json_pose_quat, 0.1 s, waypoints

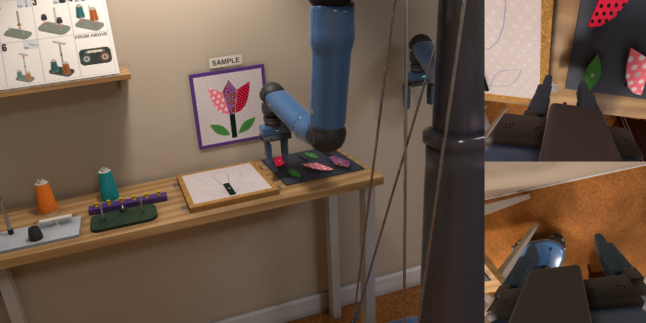R 567 -380 141, 0 0 -100, 0 -100 0, 94. L 436 256 79, 0 0 -100, -4 -100 0, 43. Base. Camera -919 711 614, 91 -22 -35, -28 -96 -10
{"right": {"position": [0.567, -0.380, 0.141], "rotation": [0.000, 1.000, 0.000, 0.000], "gripper": 0.094}, "left": {"position": [0.436, 0.256, 0.079], "rotation": [0.002, -1.000, 0.020, 0.000], "gripper": 0.043}, "base": [0.000, 0.000, 0.000]}

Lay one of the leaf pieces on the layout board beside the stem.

{"right": {"position": [0.567, -0.380, 0.142]}, "left": {"position": [0.437, 0.203, 0.070], "rotation": [0.002, -1.000, 0.025, 0.000]}}
